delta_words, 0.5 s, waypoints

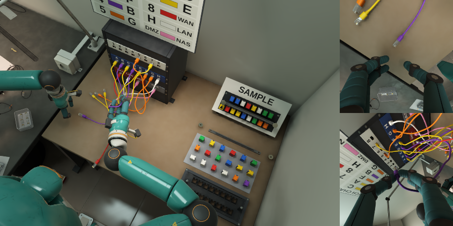R -142 873 469, -3 20 98, -56 81 -18, 11, tips 0 -7 145, 12 11 143, -12 32 147. L -400 1094 534, -2 100 -1, 18 0 -98, 31, tips 0 25 145, 12 -24 147, -12 -24 147. Base. Camera 1171, 3 90 43, 100 -3 0

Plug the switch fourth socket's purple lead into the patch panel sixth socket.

R right 45 up 3 away 100 tipnear 3 cw 9 close 11t500515493i500478488m500501500 L down 17 ccw 3 close 1t500500500i500501500m500501500 B500500500
